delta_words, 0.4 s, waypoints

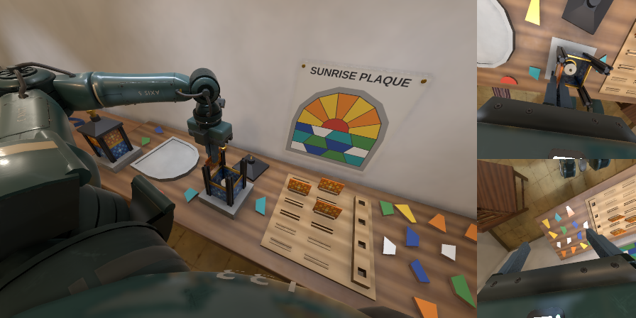R 452 128 -8, 0 100 0, -78 0 63, 110. L -74 359 399, 0 100 0, 86 0 -50, 3. Base. Head 39 42. Camera 522, 0 68 74, 100 0 0

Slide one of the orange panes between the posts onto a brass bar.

R right 0 L down 26 tipaway 0 close 3 B500500500 E497499
